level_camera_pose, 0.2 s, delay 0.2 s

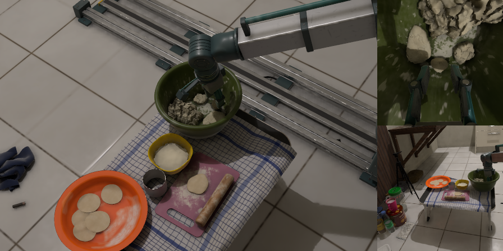R 15 1123 867, 14 98 11, -61 0 79, 38. Camera 1448, -5 82 56, 100 6 0
R504781467514598511439500579038

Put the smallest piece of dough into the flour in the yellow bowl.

R504786467512599508441500581038
